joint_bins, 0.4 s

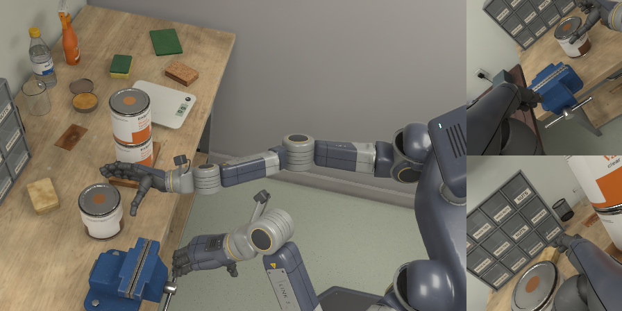R joints -4 81 -65 39 9 -36 137, 816 72 128, 65 71 -26, 74 -67 0, 96, tips 15 -33 111, 21 125 111, 4 126 113, -13 126 109, -30 121 88. L joints 47 100 -49 85 73 -102 32, 536 253 197, 0 0 -100, -100 0 0, 96, tips 15 12 123, 21 -106 124, 4 -106 125, -13 -107 122, -28 -104 102. Torso joints 429. Camera 450 780 1169, 7 -66 -75, -98 -20 8

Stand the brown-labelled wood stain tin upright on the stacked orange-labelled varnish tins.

96 129 131 59 110 169 145 255 128 130 129 128 126 129 128 127 128 128 128 128 128 128 128 128 128 128 128 128 128 128 255 128 128 128 128 128 128 128 128 128 128 128 128 128 128 128 128
